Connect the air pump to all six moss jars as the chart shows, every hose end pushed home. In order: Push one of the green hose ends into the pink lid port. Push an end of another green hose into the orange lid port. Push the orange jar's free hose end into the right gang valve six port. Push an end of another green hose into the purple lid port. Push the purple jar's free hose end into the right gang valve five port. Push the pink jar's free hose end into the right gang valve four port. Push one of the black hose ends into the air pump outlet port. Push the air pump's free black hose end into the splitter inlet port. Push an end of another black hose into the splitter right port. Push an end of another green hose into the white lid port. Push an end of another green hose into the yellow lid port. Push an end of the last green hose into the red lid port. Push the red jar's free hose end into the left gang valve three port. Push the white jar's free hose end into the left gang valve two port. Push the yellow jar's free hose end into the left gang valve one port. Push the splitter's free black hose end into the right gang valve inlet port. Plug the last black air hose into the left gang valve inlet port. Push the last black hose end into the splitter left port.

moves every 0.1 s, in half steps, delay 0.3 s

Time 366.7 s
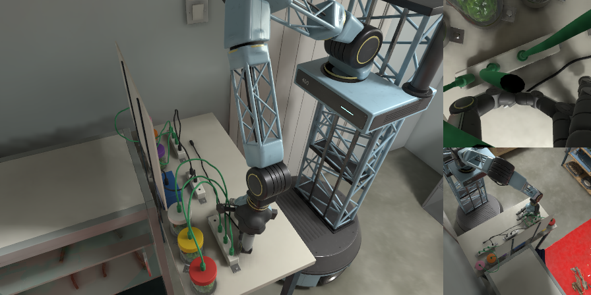C543 R518707373483598505503496600000t500486653i530617664m500506651r470615666e515545436

Rt500513494i500493504m500483492r500494504
R500500500500500500500t500512494m500484492r500496502
R500498500t500502498i500505497m500495497r500499500
Rt500488501i500515490m500513502r500507495
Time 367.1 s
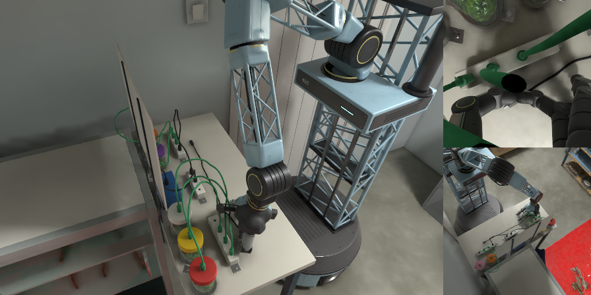C543 R518707374483598505503495600000t500489654i530607670m500507654r470612667e515545436

R500496500t500479502i500520486m500523504r500512490
R500492500t500481502i500513490m500522505r500512490
R500482500i500508493r500505495
R500474500m500505501r500505496
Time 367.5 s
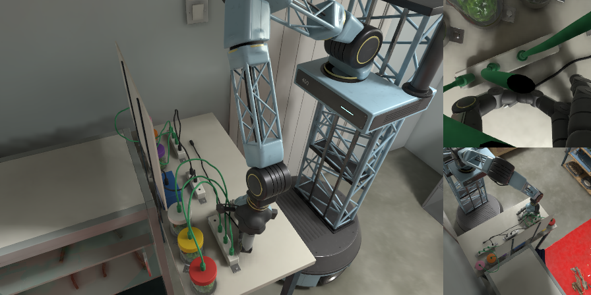C543 R518707373483598506502495600000t500487656i530610669m500508655r470612667e515545437

R499470502i500504496
R499474502t500499501
R499484502t500500501r500504496
Rt500501501i500504496m500499500
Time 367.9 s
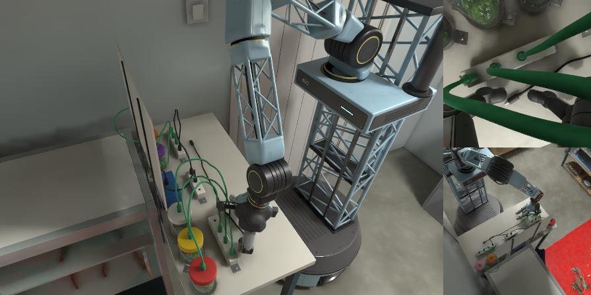C543 R518703373483598505503495600037t500469657i530622660m500529660r470619662e516543438

Rt500501500i500503497r500503497
Rr500503497
hold
hold
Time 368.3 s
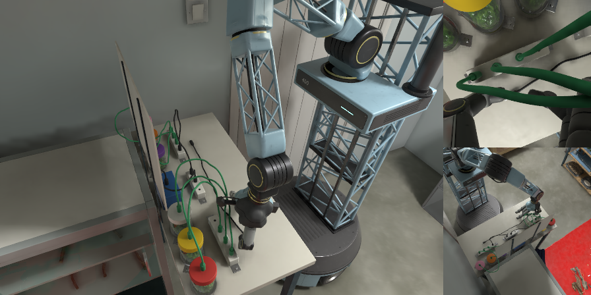C543 R518700374483598505502495600037t500469658i530621660m500529660r470621660e517540440

R501500498i500503497
Rr500503497
hold
Ri500503497
Rr500503497
Ri500503497
R506498502500492500500i500503497r500503497
R513494506502480501500i500503497r500506494
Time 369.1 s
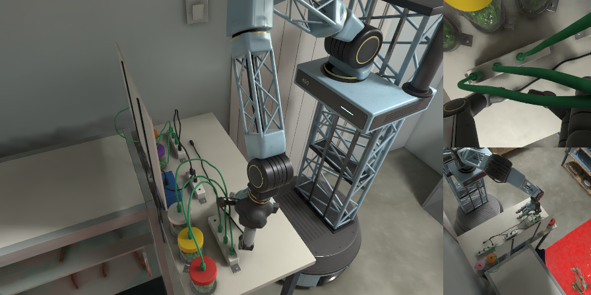C543 R518700373483598505503495600036t500469658i530619662m500529660r470619662e517540440

R520490509504468501500
R526488511504460499500
R532486513504452499500
R535484516506446502500i500506495
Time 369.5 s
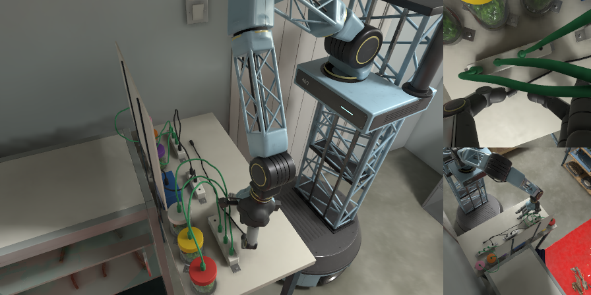C543 R520699374482598505493494600036t500469658i530616664m500529660r470618663e517540440

R537484516506444502500
R537484516506442502500
R535486516506442502500i500505496
R536486512506442502500i500505496
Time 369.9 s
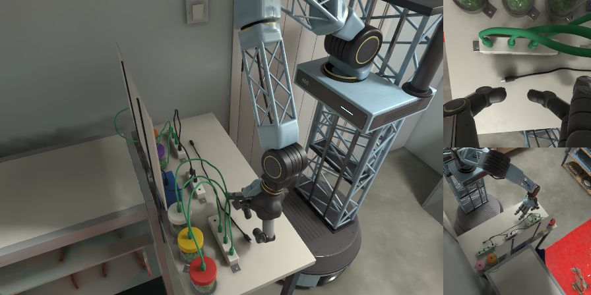C543 R527696377480598501459491591036t500469658i530617664m500529660r470619662e519536441

R534488507504444499500i500505496
R528490503504444499500i500504496
R527492501505444497500
R527492494506444496500i500503497
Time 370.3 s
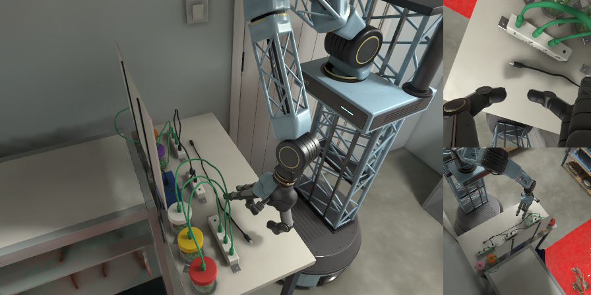C543 R534693379479598496425487565036t500469658i530622660m500529660r470619662e522531443

R526494492506444496500e492502512
R524496491506444496500
R524496491506444496500i500504496
R525494489508444496500
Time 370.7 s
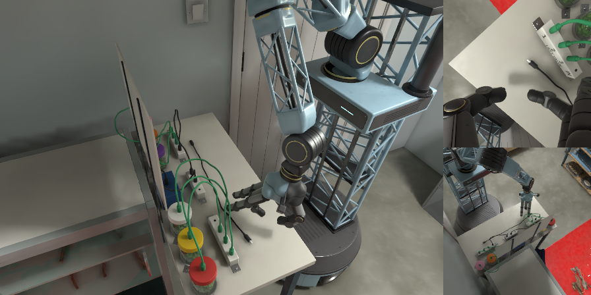C543 R540692379483598492405486529036t500469658i530622660m500529660r470619662e523529444

R524494491507444498500
R522496491507444498500i500504496
R522496491506444500500
R518496491506444500500
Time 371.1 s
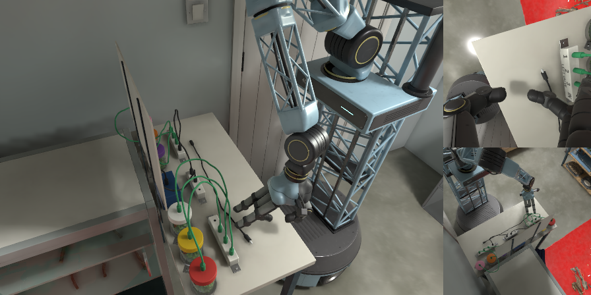C543 R545690377489599491401488488036t500469658i530622660m500529660r470619662e522529446

R507496492506442500500
R494498492506442500500
R479500495506444500500
R466502495504444499500
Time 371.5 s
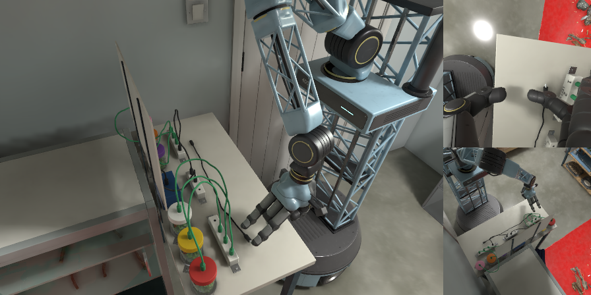C543 R549690375492599491415489449036t500469658i530622660m500529660r470619662e520531446

R454502497503442499500
R446504499503442499500
R444504498504442499500
R440506497504442499500
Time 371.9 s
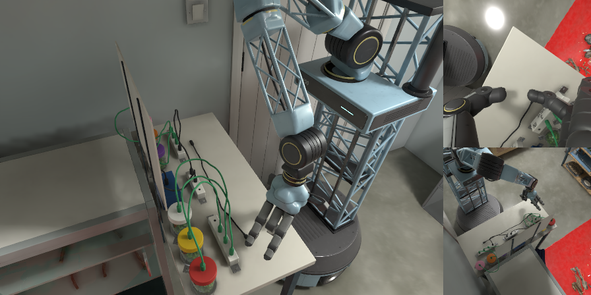C543 R544690373496600492442491419036t500469658i530622660m500529660r470619662e515535450

R442508497502444501500
R446512499502448501500
R454520499502454501500
R461530497502462501500
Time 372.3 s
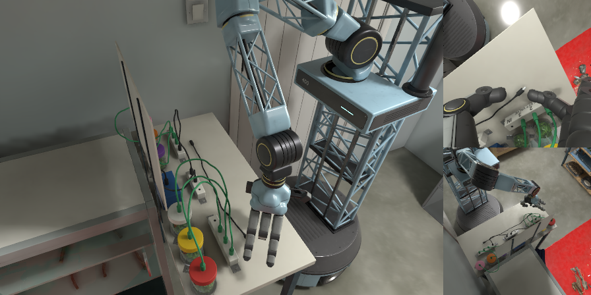C543 R532691373499600493481493402036t500469658i530622660m500529660r470619662e507542458

R469536498502470501500
R475538498501476503500
R485528499501486503500
hold
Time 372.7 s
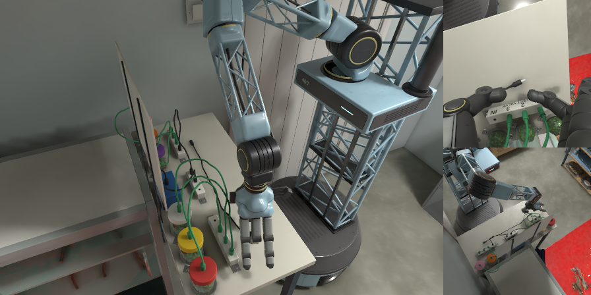C543 R523695373501600494512494401036t500469658i530622660m500529660r470619662e501551463

hold
hold
R513494498498512499500
R527488494496524499500
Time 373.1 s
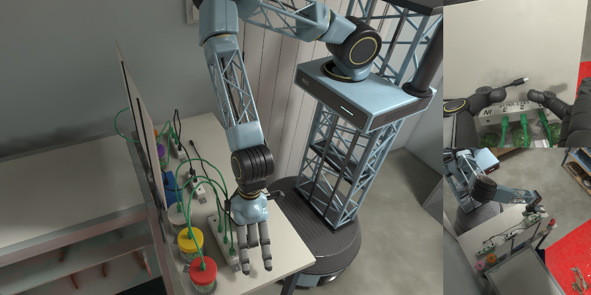C543 R520700372501600495521495402036t500469658i530622660m500529660r470619662e498557462

R542480489496536499500
R549476485496544499500
R556472485496552499500
R559470486494556498500
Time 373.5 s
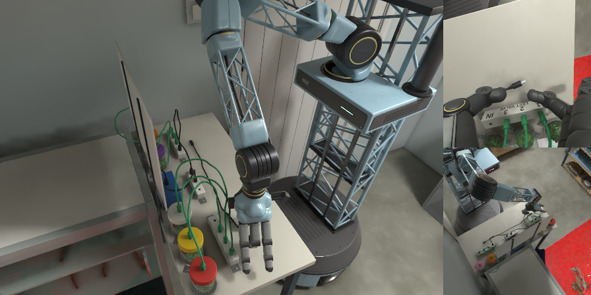C543 R524698372500600494510494401036t500469658i530622660m500529660r470619662e499555461

R559470486494558498500
R553474488494558498500
R540478494496560499500
R527482503497560497500
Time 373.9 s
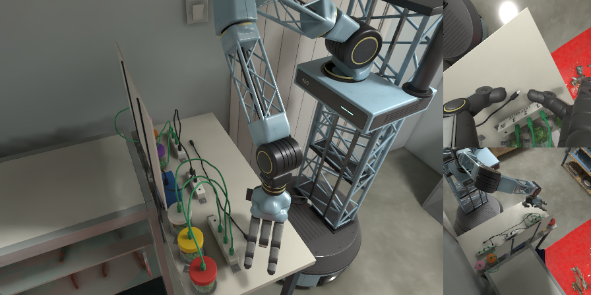C543 R536693369499600491472491404036t500469658i530622660m500529660r470619662e506546455

R511488510497558497500
R498494518497558495500
R490498522497558495500
R486500523496558494500
